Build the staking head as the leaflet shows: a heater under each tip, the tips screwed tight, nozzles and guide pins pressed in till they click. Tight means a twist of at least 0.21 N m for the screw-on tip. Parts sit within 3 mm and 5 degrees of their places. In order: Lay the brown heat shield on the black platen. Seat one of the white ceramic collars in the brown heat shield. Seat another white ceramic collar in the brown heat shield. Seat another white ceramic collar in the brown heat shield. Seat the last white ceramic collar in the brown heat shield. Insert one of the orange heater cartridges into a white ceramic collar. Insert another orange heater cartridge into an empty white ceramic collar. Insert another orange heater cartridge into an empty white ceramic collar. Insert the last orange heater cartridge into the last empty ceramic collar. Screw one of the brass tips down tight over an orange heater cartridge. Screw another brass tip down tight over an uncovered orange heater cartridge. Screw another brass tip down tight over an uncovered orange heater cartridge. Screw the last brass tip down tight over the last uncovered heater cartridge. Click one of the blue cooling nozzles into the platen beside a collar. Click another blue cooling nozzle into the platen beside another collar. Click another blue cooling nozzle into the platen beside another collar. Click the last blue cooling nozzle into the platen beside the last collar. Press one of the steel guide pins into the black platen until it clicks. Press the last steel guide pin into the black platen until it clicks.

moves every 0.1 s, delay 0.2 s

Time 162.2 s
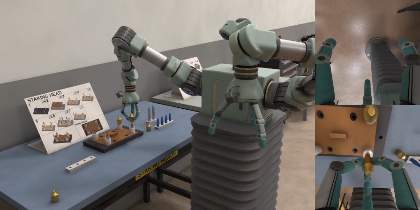C517 R463647657500600499592500540020t500482645i517509645m485509645e464536610 L556584448500600500401500515142t500582647i571459647m429459647e624541457

Ri472485481m525487484
hold
hold
R501499501
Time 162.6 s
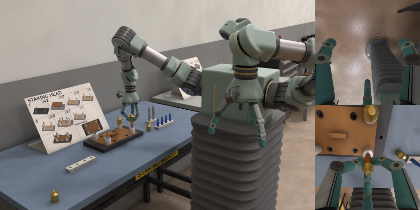C517 R463647657500600499592500540020t500482645i517509645m485509645e464536610 L556584448500600500401500515142t500582647i571459647m429459647e624541457

R501499501
hold
hold
hold
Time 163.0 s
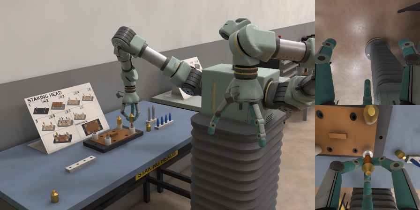C517 R463647657500600499592500540020t500483645i517509645m485508645e464537611 L556584448500600500401500515142t500582647i571459647m429459647e624541457

R502500500
R502502500
R502504500
R502504500
R501504500
R501504500
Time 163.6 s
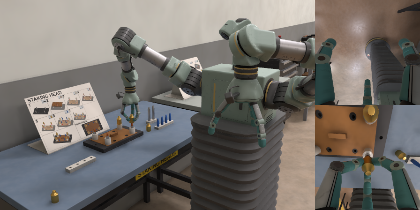C517 R463648657500600499592500540020t500483645i517509645m485508645e464537611 L556584448500600500401500515142t500582647i571459647m429459647e624541457

R501505500i473485481m525488484
R502505500
R502505500
R502505500
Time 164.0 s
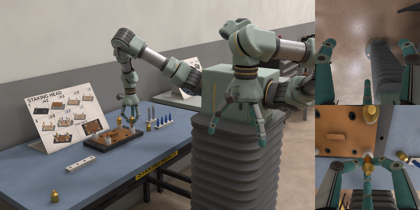C517 R463650657501600499592500540020t500483645i517509645m485509645e463539612 L556584448500600500401500515142t500582647i571459647m429459647e624541457

R502505500
R501505500
R501505501
R501505501
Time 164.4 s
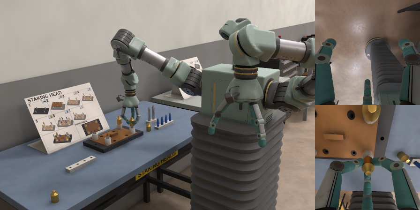C517 R463653657501600499592500540020t500483645i517509645m485509645e462540614 L556584448500600500401500515142t500582647i571459647m429459647e624541457

R502503500
R502498500
R502498501
hold
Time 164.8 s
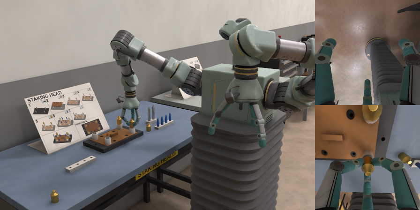C517 R463654657500600499592500540020t500483645i516510645m485509645e462540614 L556584448500600500401500515142t500582647i571459647m429459647e624541457

hold
hold
hold
hold
R501499501500511500500t501519489i473484481m526489483
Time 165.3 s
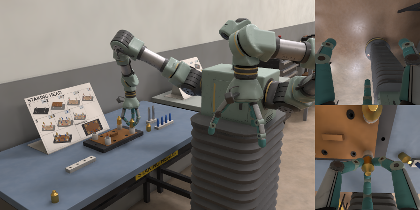C517 R463654657500600499592500540020t500483645i516509645m485509645e462540614 L556584448500600500401500515142t500582647i571459647m429459647e624541457

R501499501500529500500
R501499501501545499500
R501499502501554499500
R501499502500557499500
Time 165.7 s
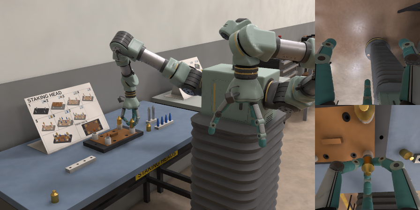C517 R463654657500600499597500524020t500483645i516509645m485509645e461541613 L556584448500600500401500515142t500582647i571459647m429459647e624541457

R502499502500558500500
R502499502500558500500
R502499502501559500500
R502500502500559499500
